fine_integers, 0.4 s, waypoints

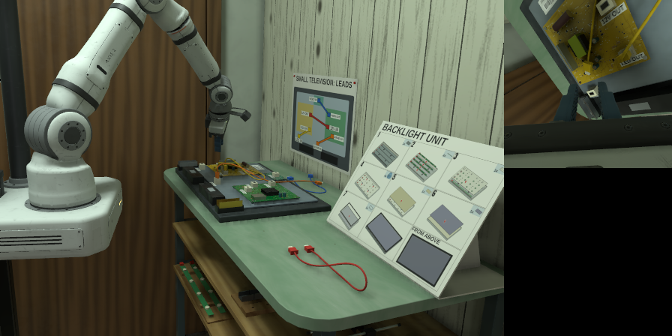R 458 456 125, 3 50 -86, -26 -83 -49, 27. Base. Camera 330 -1092 426, 15 96 -24, 99 -15 2
45774,45634,12529,-25920,3587,546,2682,0,0,0

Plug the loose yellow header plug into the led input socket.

47545,48332,12226,-27694,6140,6374,2682,36,5,-4
